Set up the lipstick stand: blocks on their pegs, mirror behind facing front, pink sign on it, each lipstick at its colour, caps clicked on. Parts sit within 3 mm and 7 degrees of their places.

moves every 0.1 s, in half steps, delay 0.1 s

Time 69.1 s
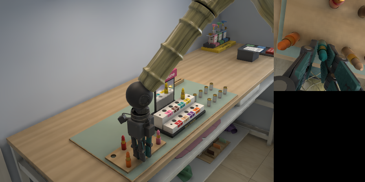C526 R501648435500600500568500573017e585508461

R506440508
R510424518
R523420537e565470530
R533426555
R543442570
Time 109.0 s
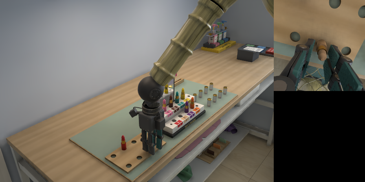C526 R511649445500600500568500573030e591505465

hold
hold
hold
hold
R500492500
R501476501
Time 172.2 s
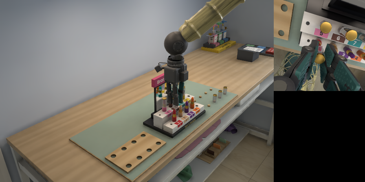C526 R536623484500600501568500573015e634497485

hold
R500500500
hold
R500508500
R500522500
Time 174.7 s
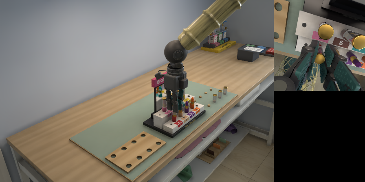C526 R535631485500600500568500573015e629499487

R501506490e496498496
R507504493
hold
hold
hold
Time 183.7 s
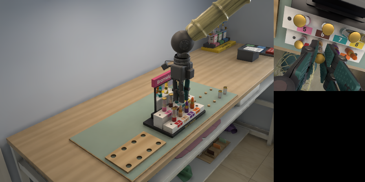C526 R543626493500600500568500573015e640498490

R500524500
R501520499
R499516499
R500512500
hold
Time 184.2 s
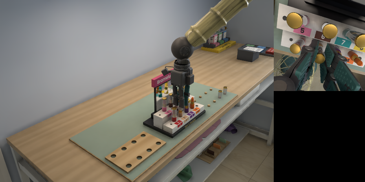C526 R543630492499600500568500573015e638499491

hold
hold
R500508500
R499506501
R494506506
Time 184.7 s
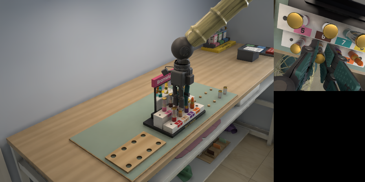C526 R543630493499600500568500573015e638499490

R492506509
R491506497e490504502
R497508486e491498494
R510504484e501494493
R520498494e516494498
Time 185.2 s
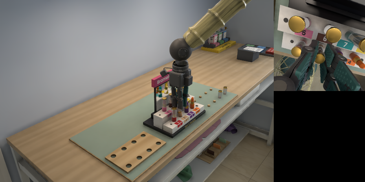C526 R543631491500600501568500573015e637499490

R517498511e517500505
R504500521e509506511
R489502514e494508509
R480502503e482506502
R490504493
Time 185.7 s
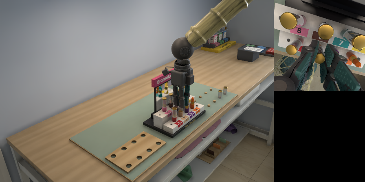C526 R543631494500600500568500573015e638500492

R503506491
R507506493
R503502497500502500500
hold
hold
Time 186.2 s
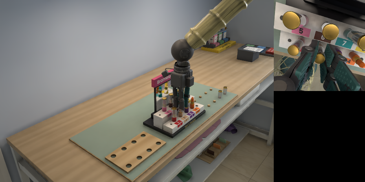C526 R543632493500600500569500573015e637500491

R501510499
R501522499
R500528500
R500534500
R500534500
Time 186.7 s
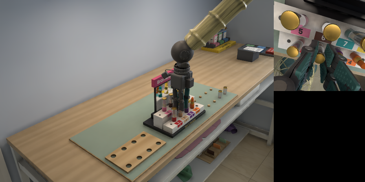C526 R543634492499600501569500573015e635500491

R499532501
R500518503
R501504501e507506507
R501500501
hold
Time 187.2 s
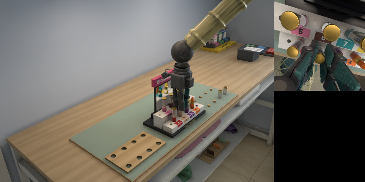C526 R543634493500600500569500573015e637501491

hold
hold
R499500499500500500514
hold
hold
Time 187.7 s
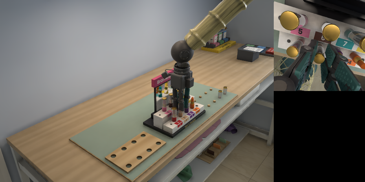C526 R543634493500600500569500573030e637500491

R500500500
R500492500
R500476500
R503456503
R511442508
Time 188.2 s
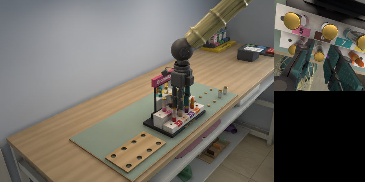C526 R543629493500600501569500573029e640499490

R526442522e557492502
R541452541e569498512
R557470556e575506518
R569486567e578512520
R574498570e577516525
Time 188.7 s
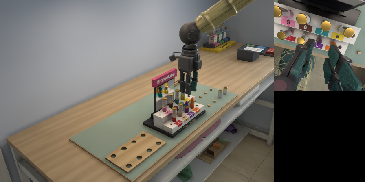C526 R556618505499600500569500573029e658499493

R576508571e574520525
R574516573e568524525
R574522573e565526522
R574526573e561528521
R573530571e558530521
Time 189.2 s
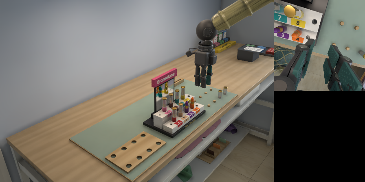C526 R576623524499600500569501573029e678506500

R571532570e555530521
R573536569e553532521
R571538567501498499500e547532518
R566540564e544534518
R556536555e534530517
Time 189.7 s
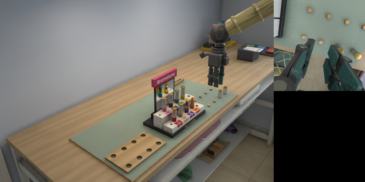C526 R595632543499600500568501573029e693515505

R544534543e524524512
R531528531e513518510
R519522518e506512508
R509514508e501506504
hold
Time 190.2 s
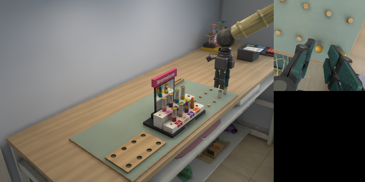C526 R603639550500600500568500573029e697520508

hold
hold
hold
R500500500
R500502500
R497512497
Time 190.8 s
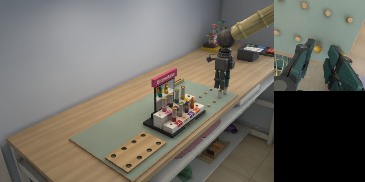C526 R603640550500600500568500573029e697520508

R496524496
R497534497
R500538497
R500532497e492512514
R499522499e496510510
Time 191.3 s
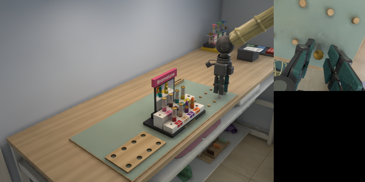C526 R602648550500600500568500573029e693522511

R499512499e497506506
hold
hold
hold
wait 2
R499498499500500500471
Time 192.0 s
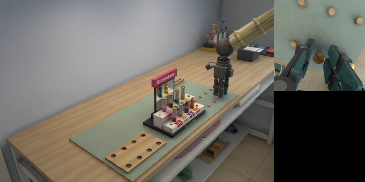C526 R602650550500600500568500573029e693523512

hold
hold
hold
R501490499
R500472497
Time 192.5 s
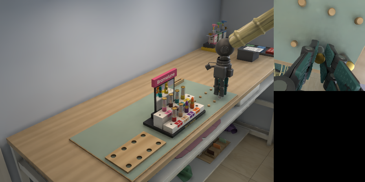C526 R602649550500600500568500573015e693523511

R489452489
R474436475e498474479
R456432457e486468478
R441438443e469462478
R430448434e455462478
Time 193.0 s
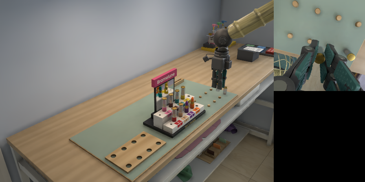C526 R594634542500600501568499573015e691514506

R426456430e447464479
R426464427e442468479
R424470426e438470481
R420476424e433472482
R419480423e429474481
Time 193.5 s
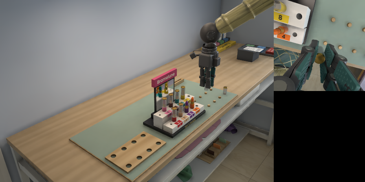C526 R574624522500600501568499573015e674505499

R421486426e429478481
R424490429e429482481
R431494436e435486484
R443500447e443490486
R459506462e457496492
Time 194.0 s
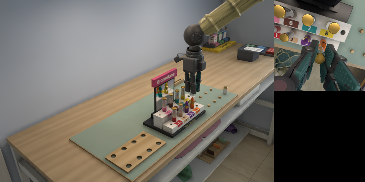C526 R555622504500600501568499573015e655500494

R474512475e472500497
R487510487
R496504496
hold
hold
R500514500
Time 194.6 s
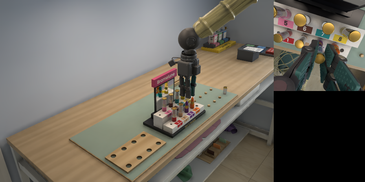C526 R551624501500600500568500573015e651500493

R500528500
R500530500
R500524500
R499518499
R499516499
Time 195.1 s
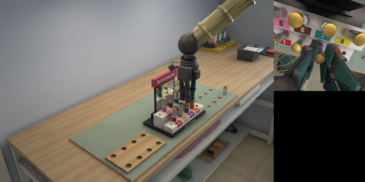C526 R551630501500600500568500573015e647501495

hold
hold
hold
R500514500e496506507
R500528500e487510510
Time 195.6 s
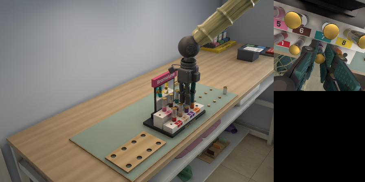C526 R551632501500600500568500573015e646502495

R500532500e485510507
R500534500e483510506
R500536500e485510507
R500532500e487510507
R500518500e496506504
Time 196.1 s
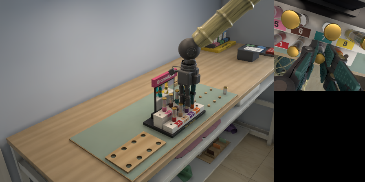C526 R551634501499600501568500573015e645502496

R500504500
R500502500
hold
hold
R500500500500500500514
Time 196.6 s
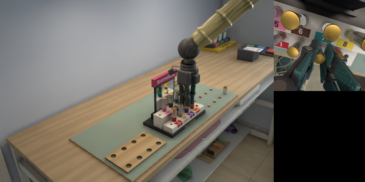C526 R551634501500600501568500573015e646502495

hold
hold
R500500497
R500490497
R500474500
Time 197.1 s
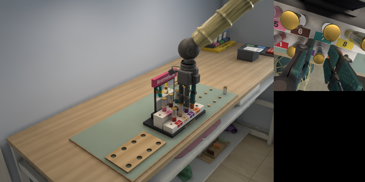C526 R551634501500600500568500573029e646502495

R503458503
R507448507e537490494
R520448520e551494499
R540460539e561500506
R557476556e572508512
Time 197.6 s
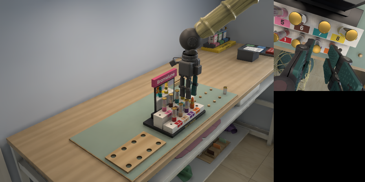C526 R554622504499600501568500573029e658500495

R569490567e577516519
R577502573e578520520
R579510577e575524520
R577516576e571528519
R577520576e567530518
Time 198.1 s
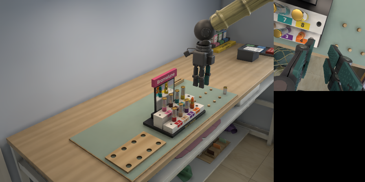C526 R574621523499600500568501573029e678506500

R576522574e562530516
R577526573e558532518
R577530573e557532516
R576532574e554534516
R571534570e548536516
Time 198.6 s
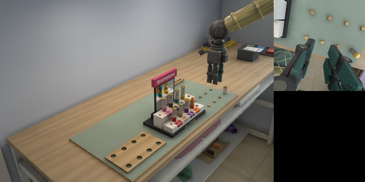C526 R594628543499600500568501573029e695516505

R569534567e543536514
R560534559e535532512
R549532548e526526511
R534526534e514518508
R520522520e507512507
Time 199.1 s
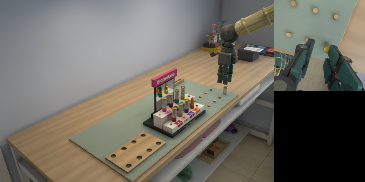C526 R610637559499600500568500573029e705524508

R510514510e501506504
Re499502501
hold
hold
hold
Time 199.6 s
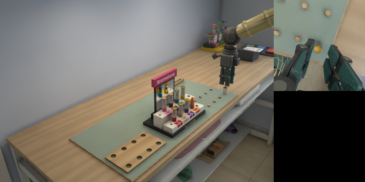C526 R612639561500600500568500573029e705525509

hold
R497512497
R496524496
R499536496
R500538497e492514514
R500532497e493514513
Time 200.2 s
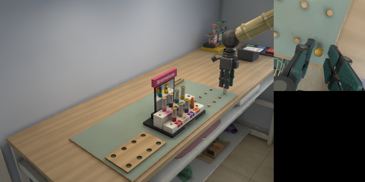C526 R612645560500600500568500573029e703527511

R499522499e494508509
R499510499e496504504
Re499502501
hold
hold
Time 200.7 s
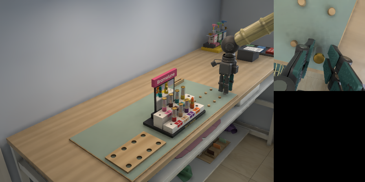C526 R612649560500600500568500573029e702528512

R499500499500500500471
hold
hold
hold
R500496500
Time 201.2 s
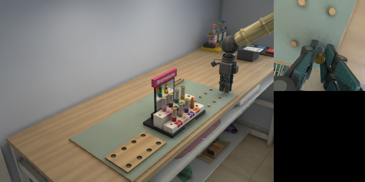C526 R612650560500600500568500573016e702528513

R499482499
R497466494
R487450485e504480484
R473438473e497474480
R456438459e481466479
